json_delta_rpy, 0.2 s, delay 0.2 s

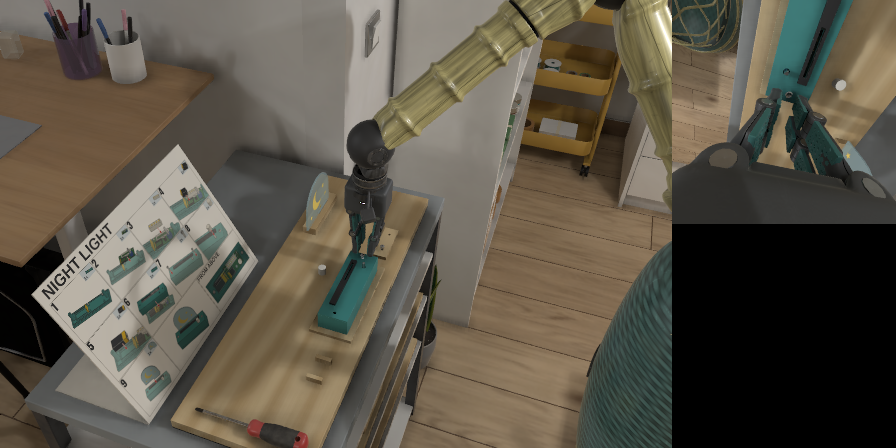R 672 -39 95, 0 0 -100, 97 23 0, 17. Camera 174 845 1026, 41 -63 -66, -84 -54 0

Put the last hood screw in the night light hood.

{"arm": {"position": {"x": 1.9, "y": -10.0, "z": 6.1}, "rotation": {"roll": -0.4, "pitch": -0.3, "yaw": 18.0}, "grip": 0.18}}
